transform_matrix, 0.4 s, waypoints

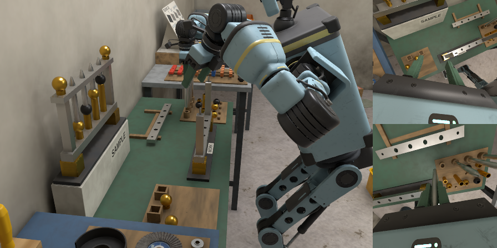R 484 -216 221, 0 0 -100, 1 -100 0, 16. L 381 339 396, 41 -29 -86, -57 -82 0, 56. Base. Camera 264 1279 718, 13 -89 -44, -99 -15 0
right matrix: 1.000 0.014 -0.002 0.484 0.014 -1.000 -0.002 -0.216 -0.002 0.002 -1.000 0.221; gripper: 0.016
left matrix: 0.712 -0.569 0.411 0.381 -0.490 -0.822 -0.289 0.339 0.502 0.004 -0.865 0.396; gripper: 0.056
base: 0.000 0.000 0.000

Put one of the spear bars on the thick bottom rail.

right matrix: 1.000 0.014 0.006 0.472 0.014 -1.000 -0.003 -0.070 0.006 0.003 -1.000 0.232; gripper: 0.001
left matrix: 0.712 -0.569 0.411 0.381 -0.491 -0.822 -0.288 0.339 0.502 0.004 -0.865 0.396
